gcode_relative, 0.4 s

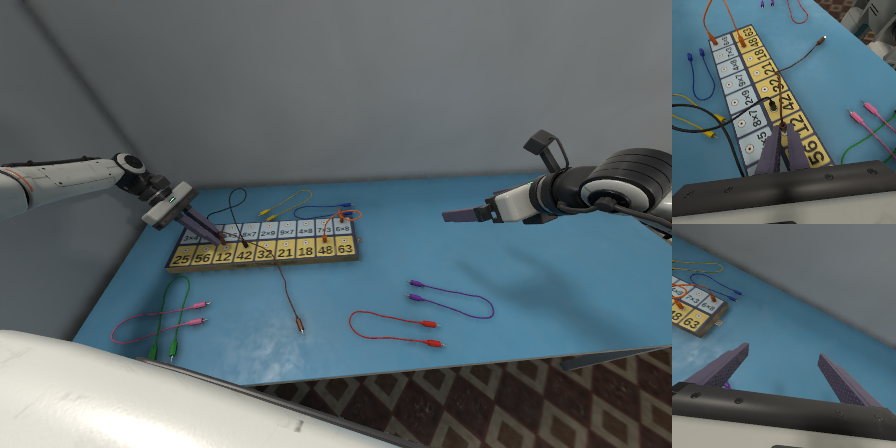R 594 -201 227, 61 24 -76, 54 -82 18, 128. L 454 451 74, 1 -57 -82, -100 -1 0, 12. Base. Head 14 48. Camera 146 19 588, 65 16 -74, 24 -97 0

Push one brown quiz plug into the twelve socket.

T2 G91 G1 X0.2 Y0.3 Z-9.6 A0.0 B0.0 C0.0 S0.3
